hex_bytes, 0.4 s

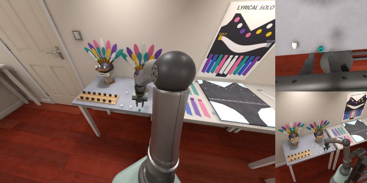R 18 549 485, 0 100 0, 99 0 -16, 32. Base. Head -27 40. Camera 612, 0 64 77, 100 0 0

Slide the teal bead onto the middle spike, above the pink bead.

805803852800800800B5C800800800800800
